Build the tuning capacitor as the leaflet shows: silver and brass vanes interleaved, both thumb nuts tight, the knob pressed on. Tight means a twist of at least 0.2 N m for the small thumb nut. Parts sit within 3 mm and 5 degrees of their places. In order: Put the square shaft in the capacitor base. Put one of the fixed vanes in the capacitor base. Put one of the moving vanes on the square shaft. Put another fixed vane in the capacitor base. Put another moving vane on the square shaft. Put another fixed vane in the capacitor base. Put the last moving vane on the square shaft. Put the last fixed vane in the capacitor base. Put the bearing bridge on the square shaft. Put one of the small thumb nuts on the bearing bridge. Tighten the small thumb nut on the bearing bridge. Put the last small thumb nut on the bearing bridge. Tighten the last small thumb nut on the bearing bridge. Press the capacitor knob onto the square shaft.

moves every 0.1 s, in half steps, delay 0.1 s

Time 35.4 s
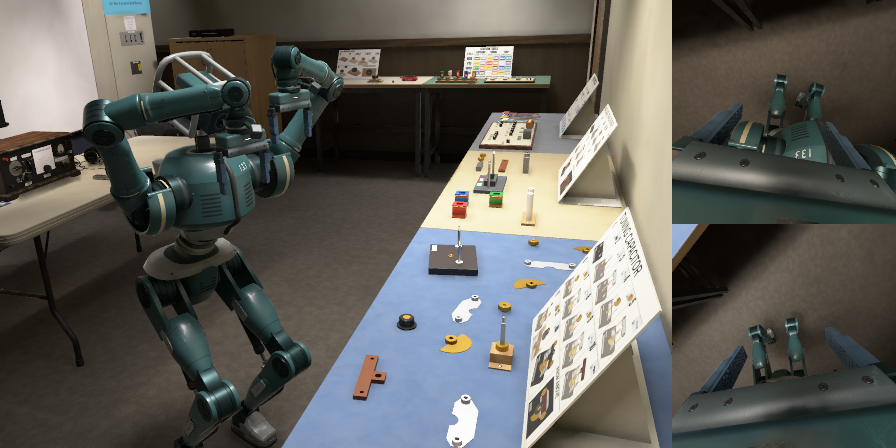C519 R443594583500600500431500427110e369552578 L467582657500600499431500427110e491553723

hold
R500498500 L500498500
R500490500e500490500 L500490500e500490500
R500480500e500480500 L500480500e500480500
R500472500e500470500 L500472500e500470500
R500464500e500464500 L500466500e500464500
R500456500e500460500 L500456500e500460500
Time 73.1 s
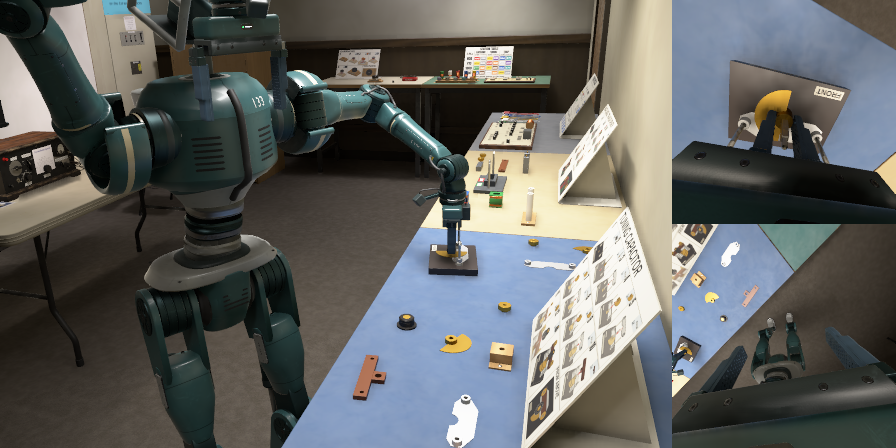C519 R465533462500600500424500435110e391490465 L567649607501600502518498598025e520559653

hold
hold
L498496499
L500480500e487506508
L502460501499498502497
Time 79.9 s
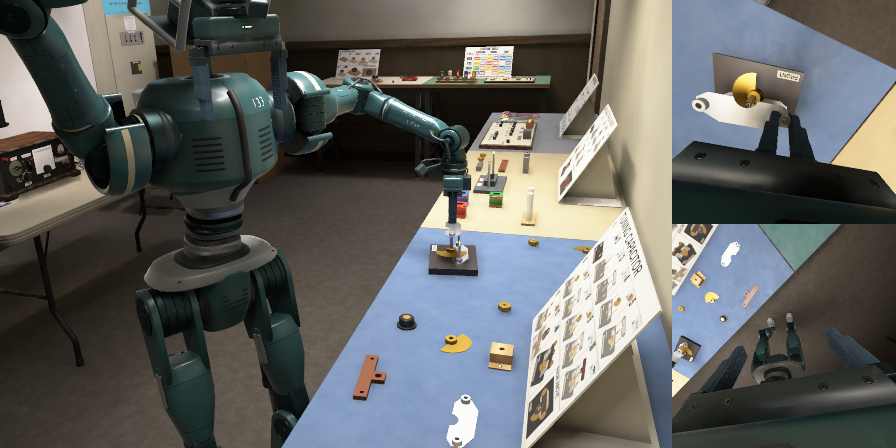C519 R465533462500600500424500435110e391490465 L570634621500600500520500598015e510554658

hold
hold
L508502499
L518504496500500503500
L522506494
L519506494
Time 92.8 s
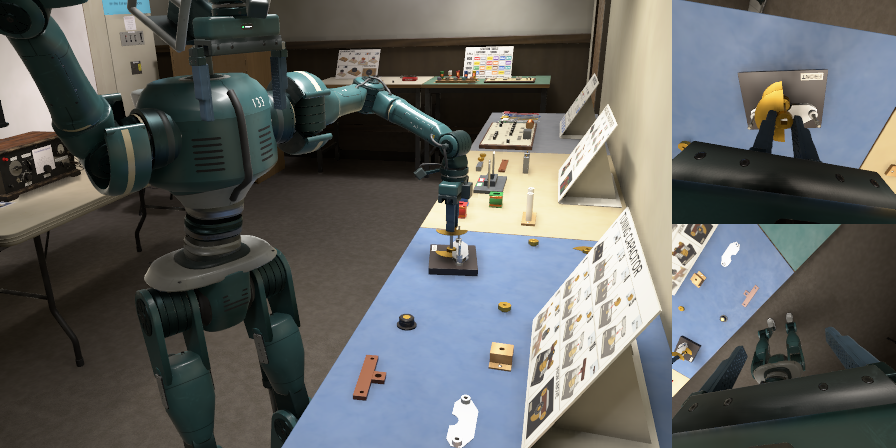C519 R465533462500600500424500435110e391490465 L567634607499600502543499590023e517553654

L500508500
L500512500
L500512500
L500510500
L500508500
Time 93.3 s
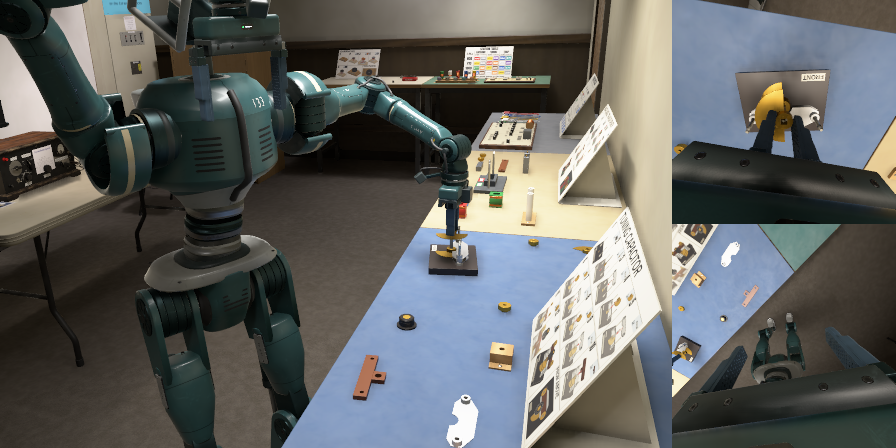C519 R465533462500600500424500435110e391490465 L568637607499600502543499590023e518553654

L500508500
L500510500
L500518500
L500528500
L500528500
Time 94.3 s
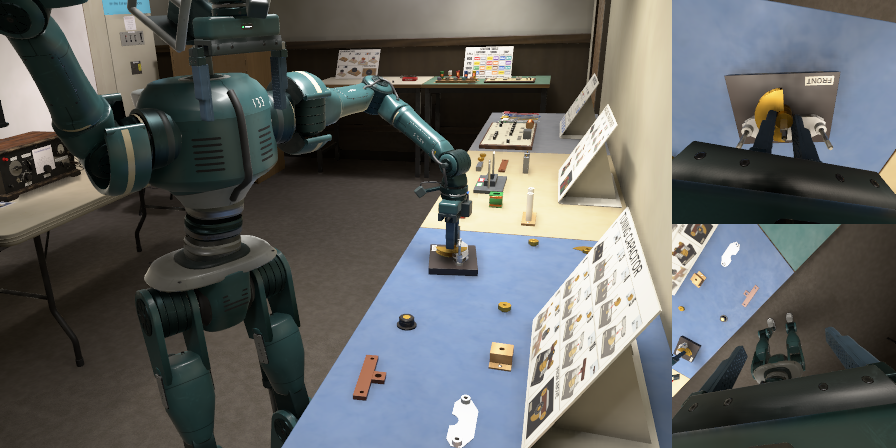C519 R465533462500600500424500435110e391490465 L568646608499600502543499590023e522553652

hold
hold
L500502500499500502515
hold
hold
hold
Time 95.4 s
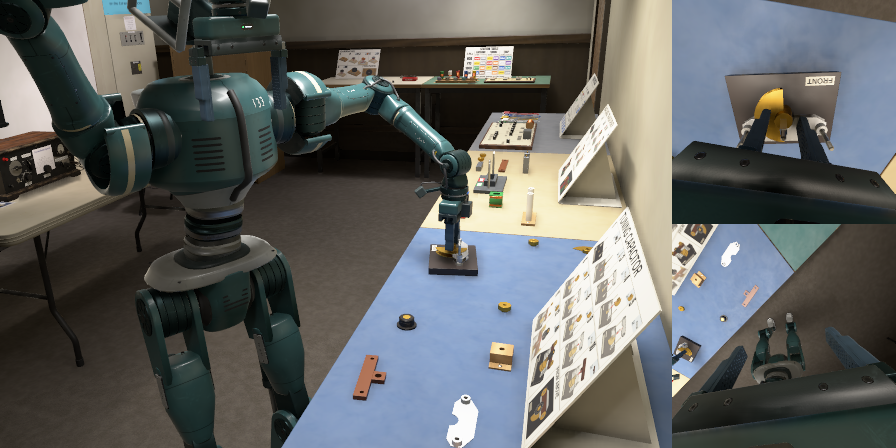C519 R465533462500600500424500435110e391490465 L568644608498600501543500590038e520553653

L502416501498500499500e465502521
L496422478498500499497
L490456436
L485488405500498500500
L482508395
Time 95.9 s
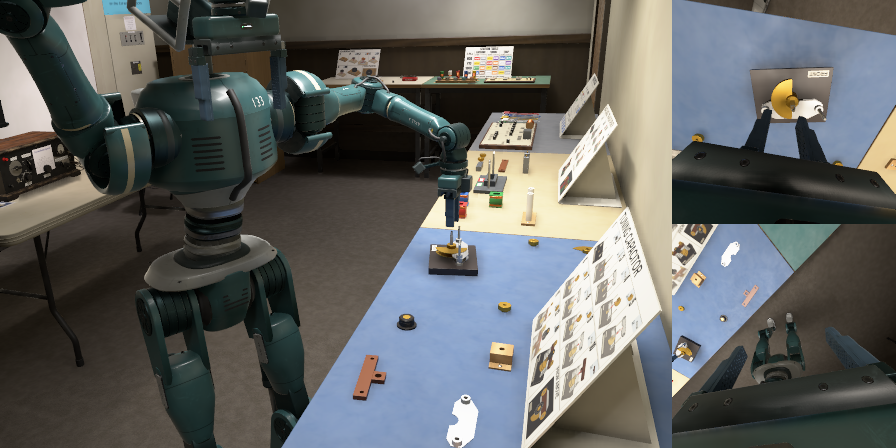C519 R465533463500600500424500435110e391490465 L566628598500600500542500591035e522553652

L482516395499498502500
L482518395499498502500
L483518394500498500500
L483518394500496500500
L482518395
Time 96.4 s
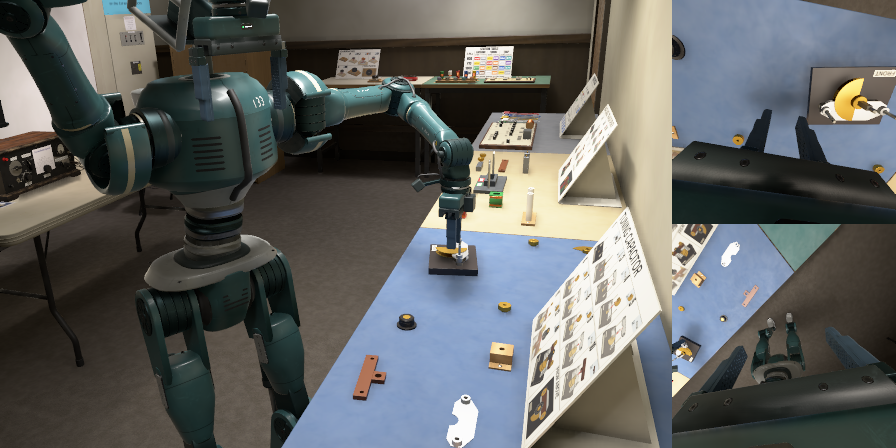C519 R465533462500600500424500435110e391490465 L562632569500600500540500592035e541553633

L482518395499498502500
L485516395499498502500
L483516394500498500500e544504396
L482518395500498500500
L485516395
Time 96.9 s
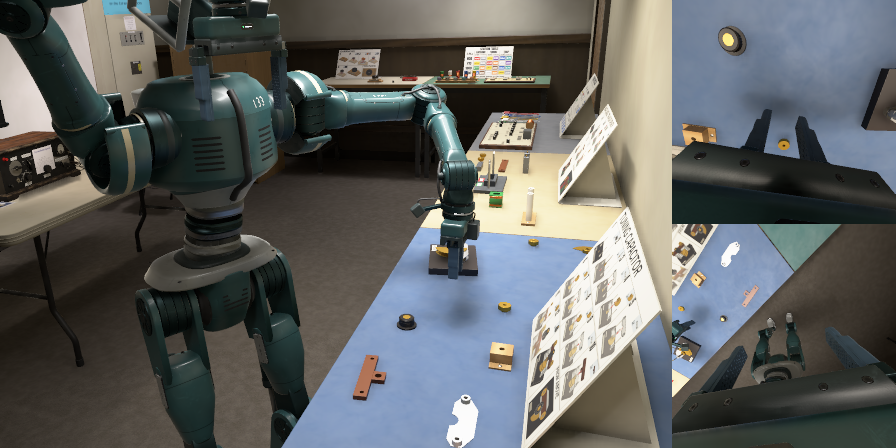C519 R465533462500600500424500435110e391490465 L557638536500600500538500593035e555555605

L482518395500498500500
L483518394500496500500
L485518395
L484516397498498499500
L482516395e483514398
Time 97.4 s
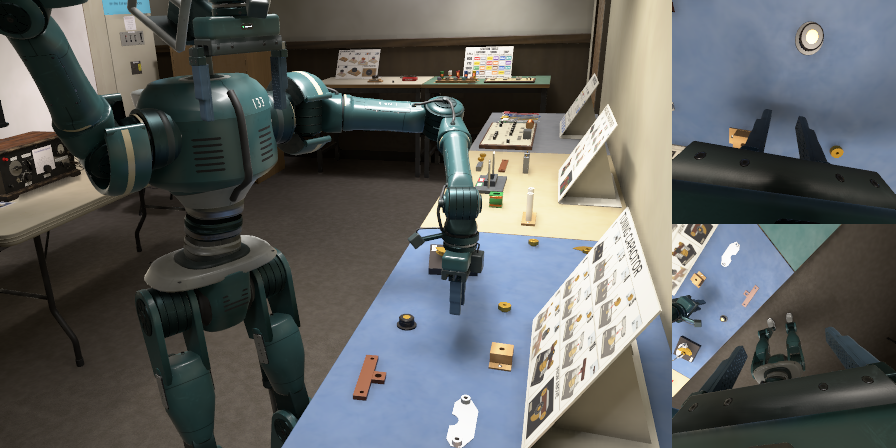C519 R465533462500600500424500435110e391490465 L554643510500600501536499593035e556560576

L483518394497498500500e474516400
L483518394499496502500
L485518395
L485518398498498499500
L486516403
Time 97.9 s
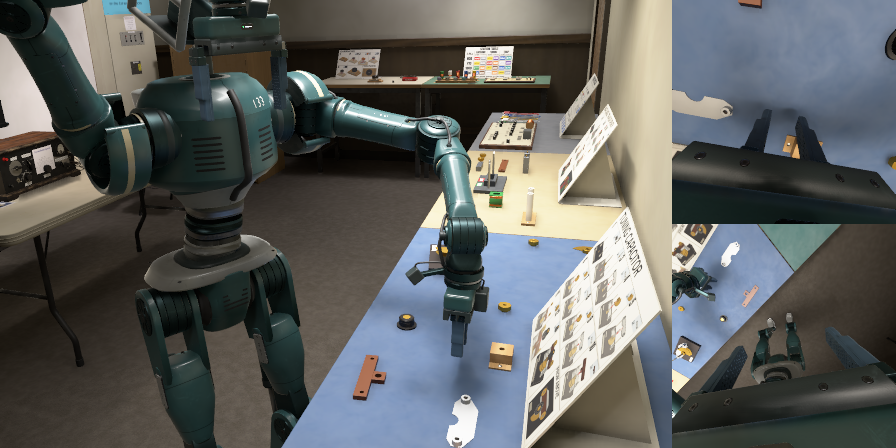C519 R465533462500600500424500435110e391490465 L549647480499600501533500594035e544567547

L488514417498498499500
L493510438
L495508459
L499504477
L500502490
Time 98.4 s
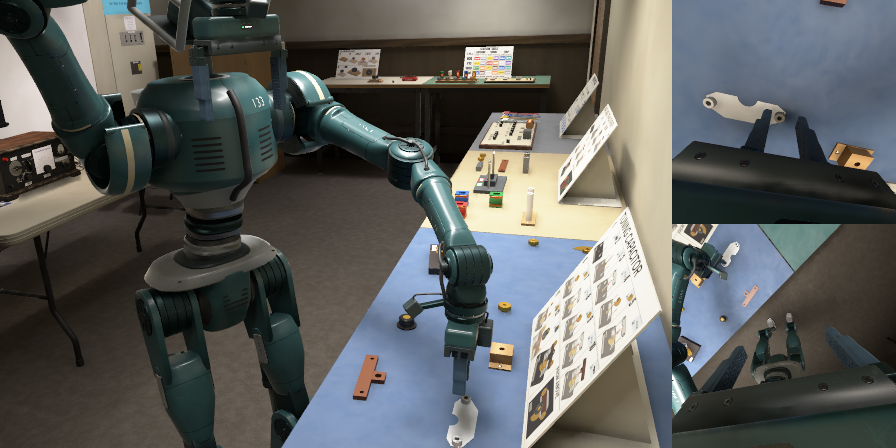C519 R465533462500600500424500435110e391490465 L547650463499600500532500595035e530571531

hold
hold
hold
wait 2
L508508499
L514518501500498500500
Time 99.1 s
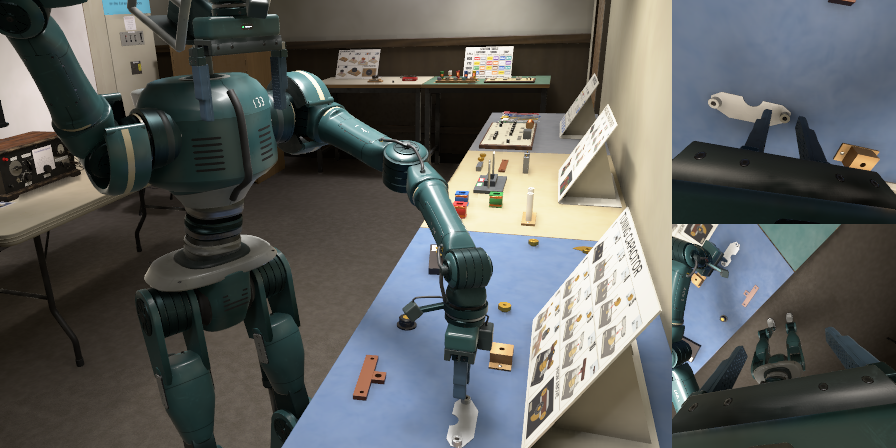C519 R465533462500600500424500435110e391490465 L547651462500600500532500595035e529572530

L509522501
L504520501
L502520501
L500516500
L500508497
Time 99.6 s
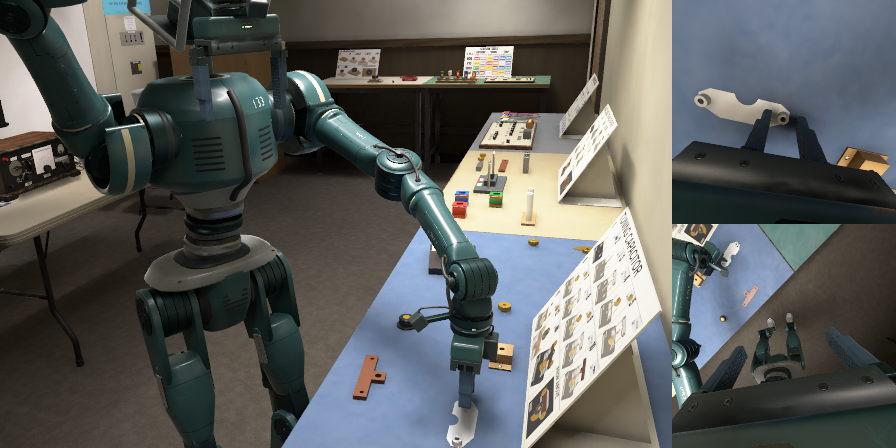C519 R465533462500600500424500435110e391490465 L549657462500600500531500595035e524576528

hold
L500502500
L499502502501500498465
hold
hold
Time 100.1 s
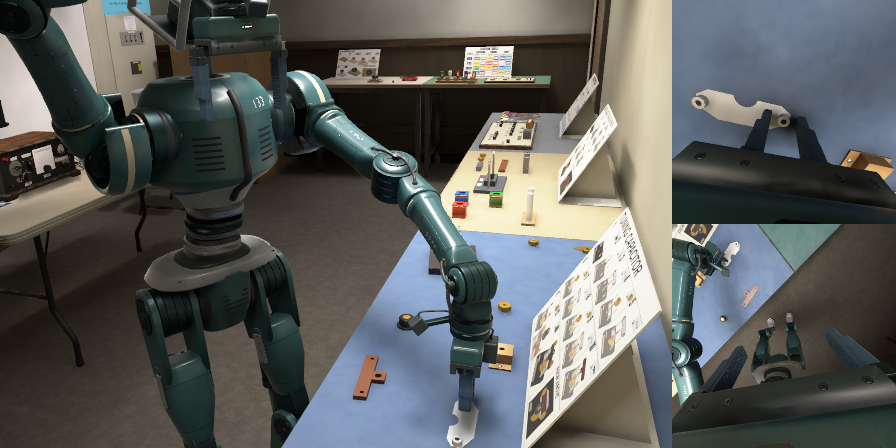C519 R465533462500600500424500435110e391490465 L549657462500600500531500595026e524576528

hold
hold
hold
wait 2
L500498500
L500492500
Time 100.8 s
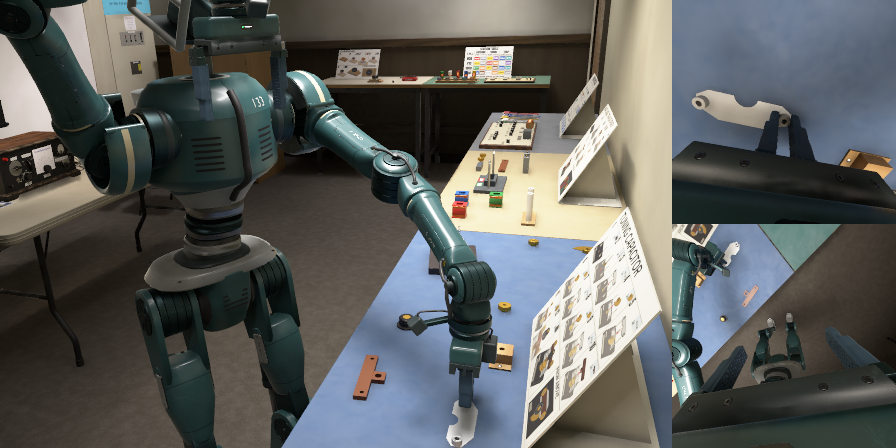C519 R465533462500600500424500435110e391490465 L549657462500600500531500595015e524576528

L503474502
L505460511
L506464536
L510476561499498502500
L512482578
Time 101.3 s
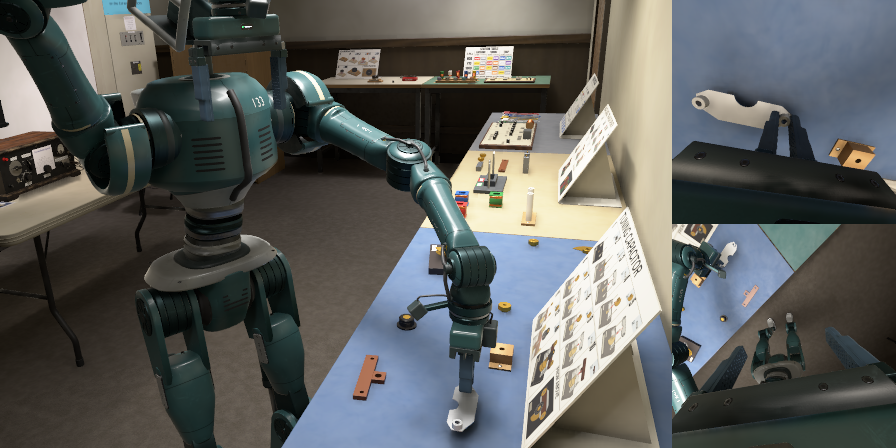C519 R465533462500600500424500435110e391490465 L550649469501600500531500595015e538569539

L513484594502498501500
L512484605502498501500
L514484609502496501500
L517484609
L518484607502498501500
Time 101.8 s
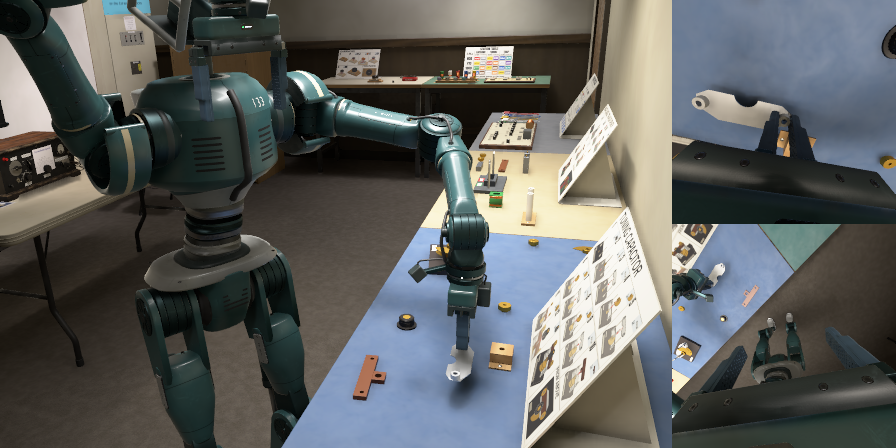C519 R465533462500600500424500435110e391490465 L554645497501600500528500596015e554562567

L516486608502496501500
L516484608e513476601
L517484609500498500500e505476602
L517484606500498500500
L517486606502496501500
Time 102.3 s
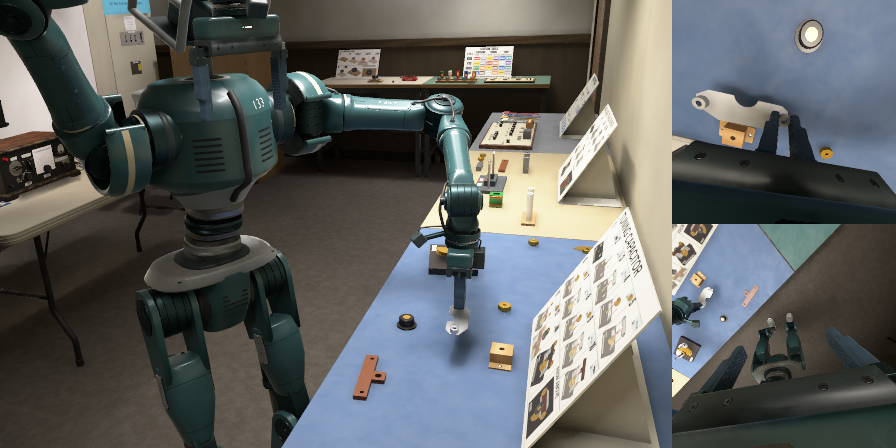C519 R465532462500600500424500435110e391490465 L557641524500600500526500597015e556556597

L517486606
L517484606500498500500
L517484606500498500500
L517486606500496500500
L517486606
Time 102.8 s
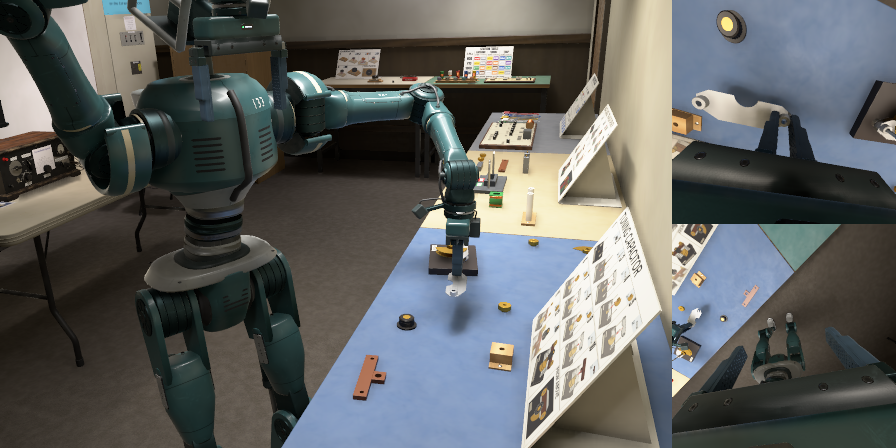C519 R465533462500600500424500435110e391490465 L561636554500600500523500597015e546554626

L517488606
L517492606503496500500
L517496606
L517496606500498500500e430500563
L517498606500496500500e428504559
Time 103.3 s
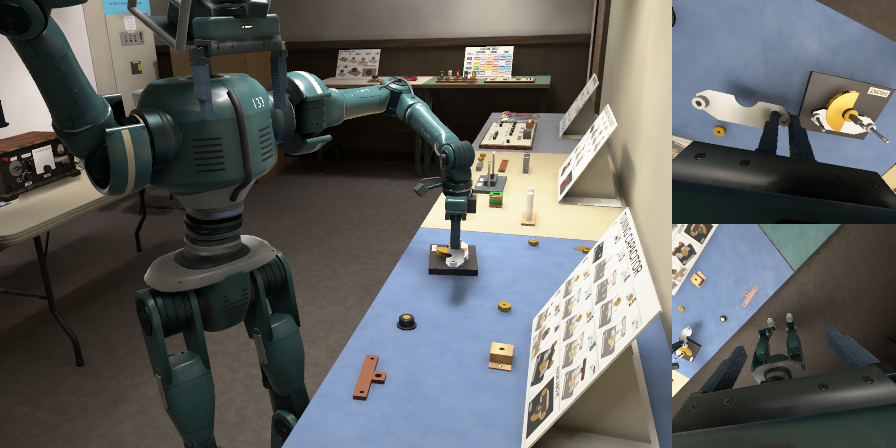C519 R465533462500600500424500435110e391491465 L566634587500600500520500598015e529553647

L518500607
L518500605501498498500
L515500592501498498500
L512500578500498500500
L509500559500498500500
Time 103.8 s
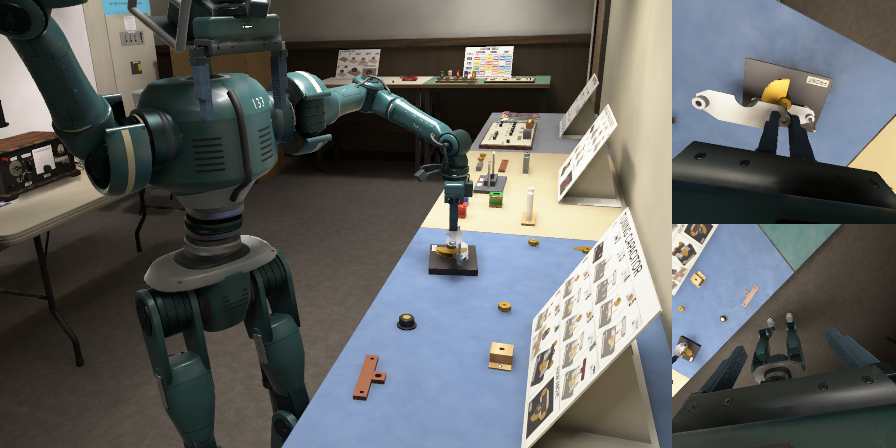C519 R465533462500600500424500435110e391490465 L569633614500600500518500598015e514552656

L507500542
L506500526e491504506
L503500512e495504504
Le494504501
hold
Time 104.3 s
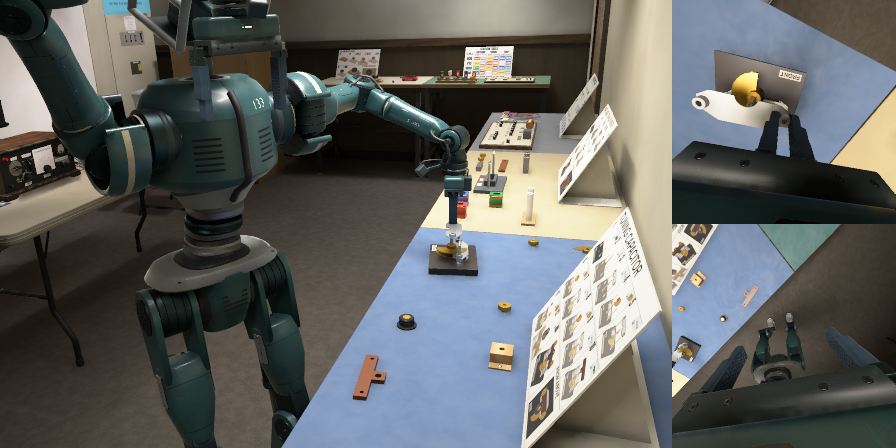C519 R465532462500600500424500435110e391490465 L570633620500600500518500598015e511552658

L500500500
hold
hold
L507504498
L515506496500498503500
L519506494
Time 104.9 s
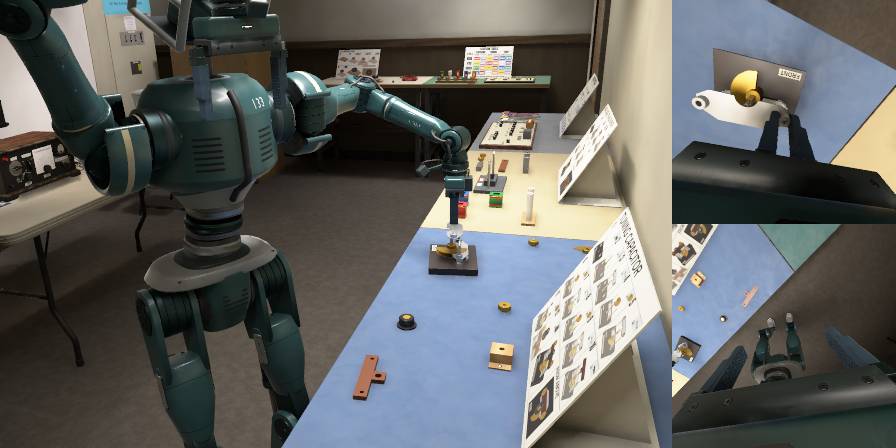C519 R465533462500600500424500435110e391490465 L572634620499600500517500599015e513553657

L519506494
L512506497
L503506500
L500506500
L500506500
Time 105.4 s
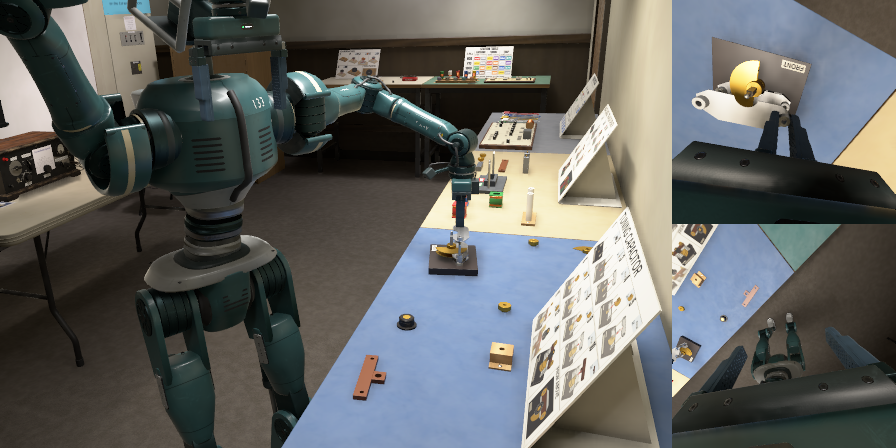C519 R465533462500600500424500435110e391490465 L574636619499600500517500599015e516553655

L500506500
L499508502
L500512500
L500516500
L500522500
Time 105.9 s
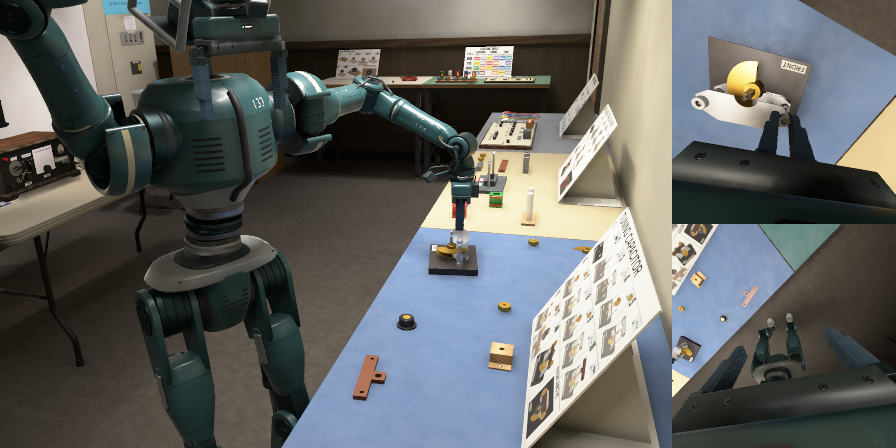C519 R465533462500600500424500435110e391490465 L574640620499600500517500599015e517553655

L500526500
L500524500
L500520500
L500514500
L500508500
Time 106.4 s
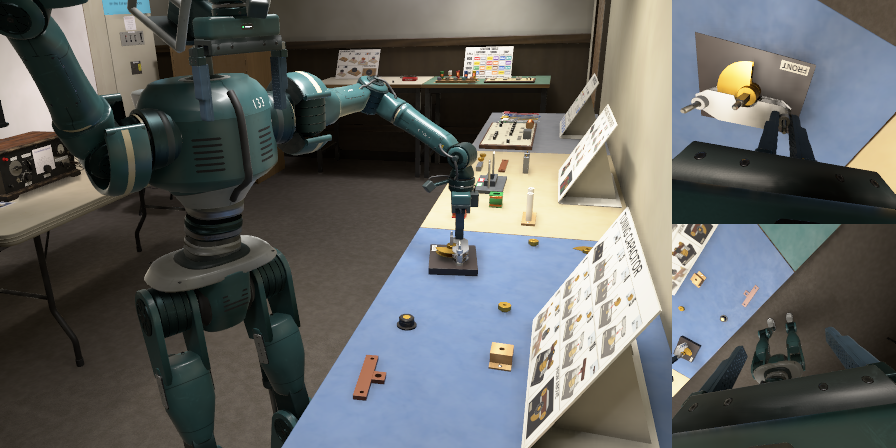C519 R465533462500600500424500435110e391490465 L574645620499600500517500599015e520553653

L500504500
hold
hold
L500500500
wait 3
L500502500500500500515
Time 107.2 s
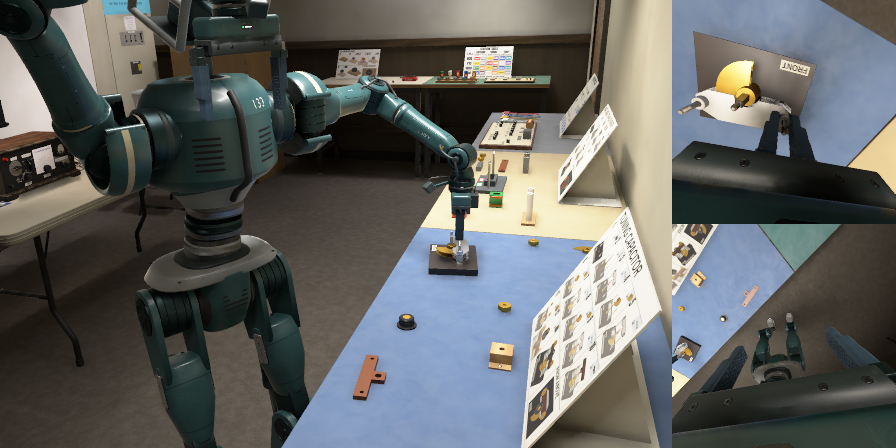C519 R465533462500600500424500435110e391490465 L574645620499600500517500599016e520553653

hold
hold
hold
L500496500
L500484500
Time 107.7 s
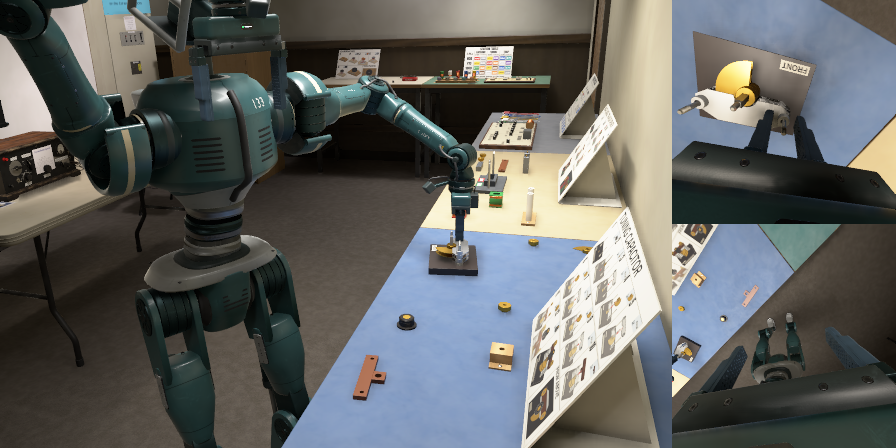C519 R465533462500600500424500435110e391490465 L574645620499600500517500599030e519553653

L500468500
L500452500500500497500
L500446500500500497514
L500454500
L500470500
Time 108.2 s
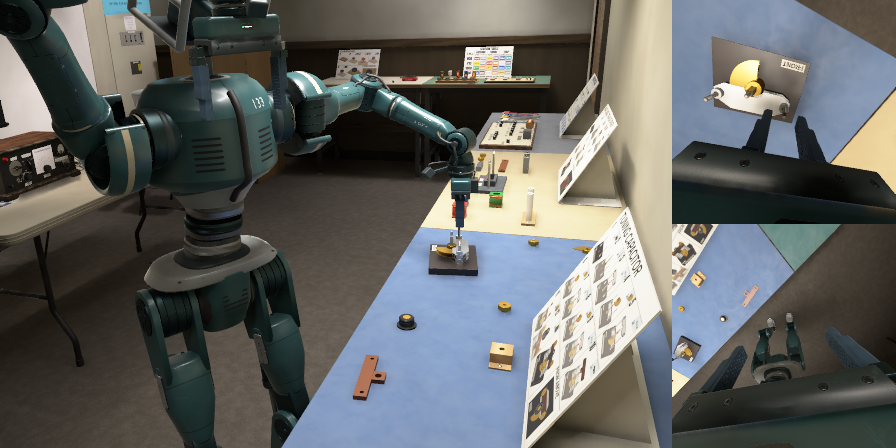C519 R465533462500600500424500435110e391490465 L574633619500600500517500599042e515551656

hold
L500498500
L500500500
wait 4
B501505500
B502511500
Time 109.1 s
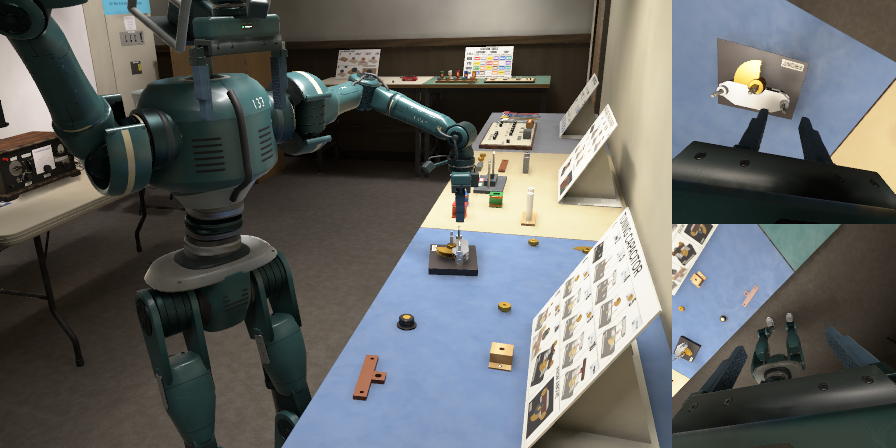C519 R466533463500600500424500435110e392490466 L575631620500600500517500599044e515551656

B504517500
B505522499
B506527499
B507530499
B508532499
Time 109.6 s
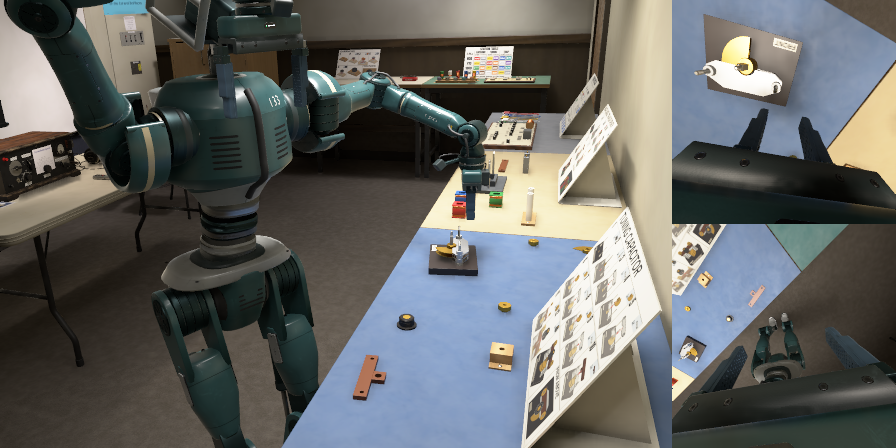C519 R476533468500600500424500435110e403490472 L585631625500600500517500599044e527551662

B508534499
B507534499
B507533499
B507531500
B506528500
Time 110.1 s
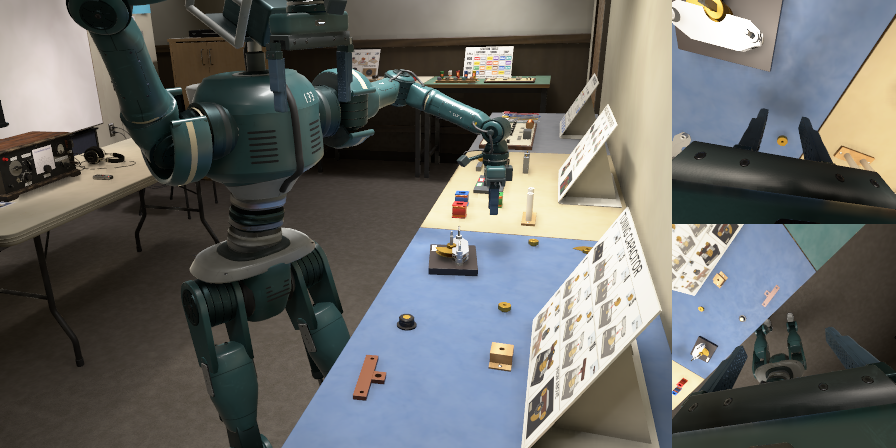C519 R492532477500600500424500435110e420490481 L602631633500600500517500599044e544551671

B505524499
B505519499
B503513500
B501507500
hold
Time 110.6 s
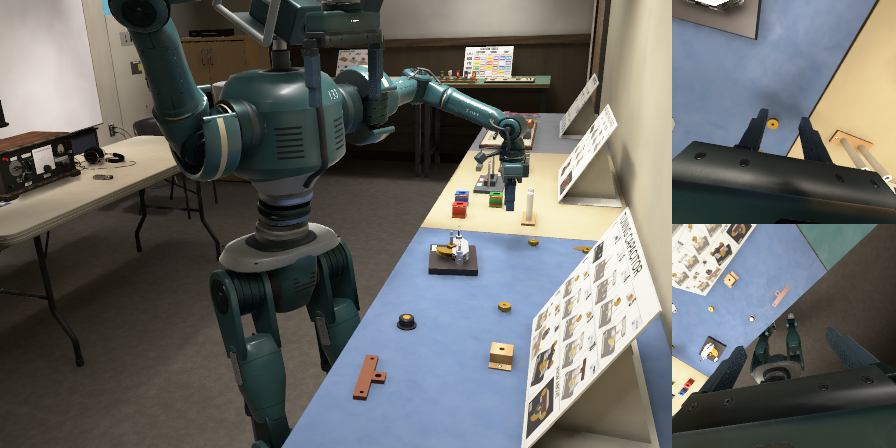C519 R503533482500600500424500435110e428490485 L613631638500600500517500598044e553551675

hold
hold
hold
hold
hold
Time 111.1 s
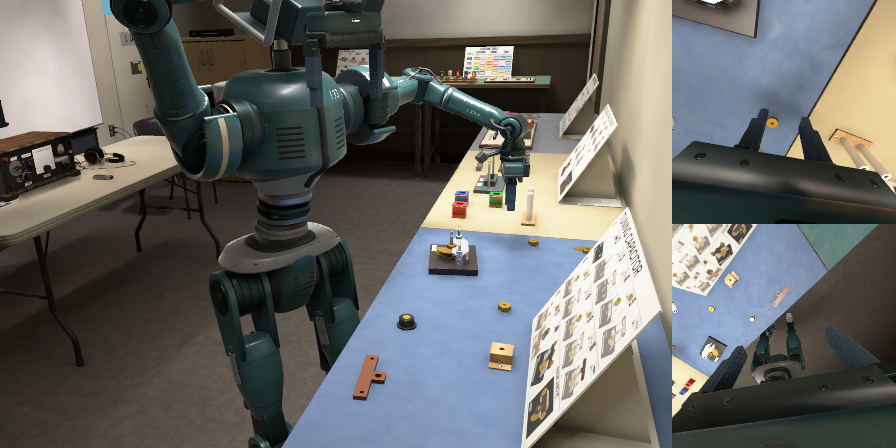C519 R502533482500600500424500435110e428490485 L612631638500600500517500598044e553551675

hold
L516506492
L534516480500502500500
L555526468500504500500
L573532461500506500500
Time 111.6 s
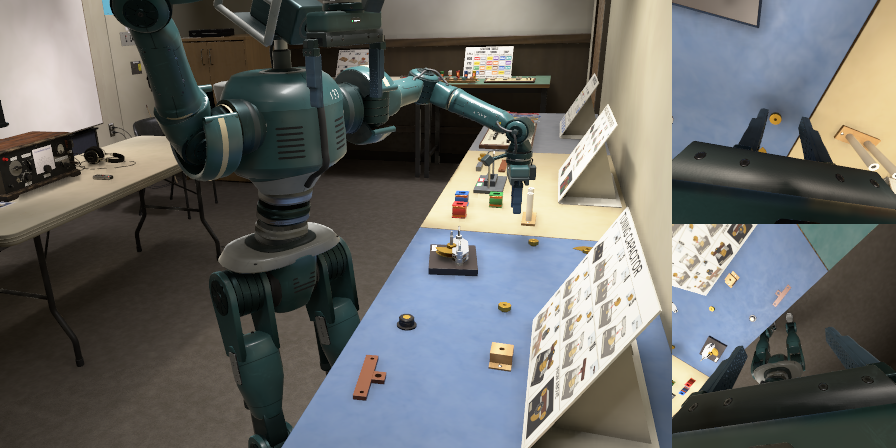C519 R502533482500600500424500435110e428490485 L622635633500600500519500598044e560552670

L581534457500506500500
L585536455500506500500
L585538455500506500500
L582538456501506498500
L577534459500506497500
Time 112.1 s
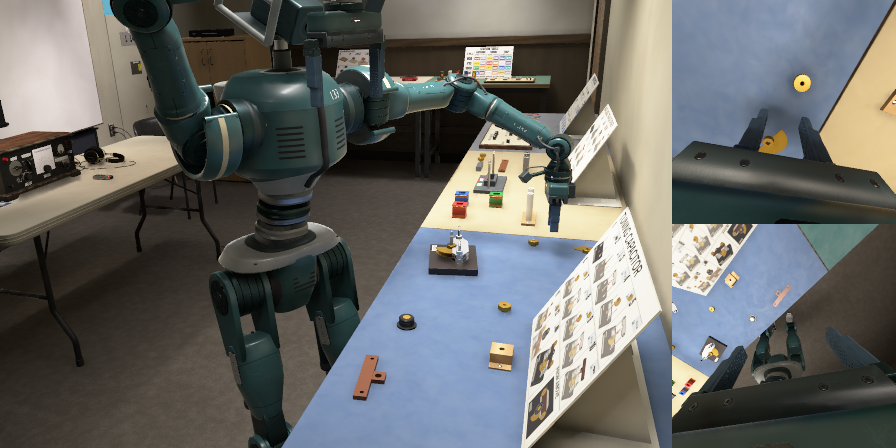C519 R502533482500600500424500435110e428490485 L645645621499600500525500597044e582555649

L567530465
L552524473501502498500
L537518480501504498500
L524510488
L512506494
